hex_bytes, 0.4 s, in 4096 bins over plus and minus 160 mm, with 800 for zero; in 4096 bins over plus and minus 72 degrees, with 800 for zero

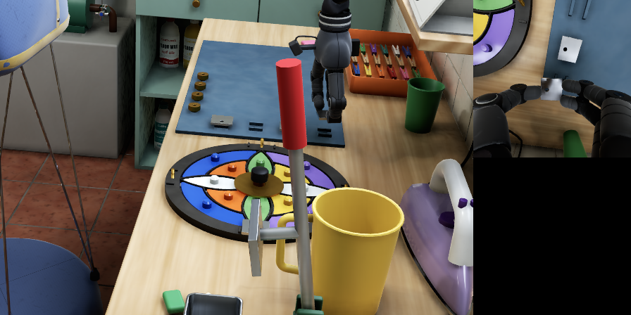R 226 620 1409, 6 100 0, -7 1 100, 31, tips 0 -28 159, 15 25 160, -15 25 160. Base. Camera 1522, 3 46 89, 100 -7 0

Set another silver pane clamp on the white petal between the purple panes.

87438977B8137E7480E53800800800800800800800800800800800800
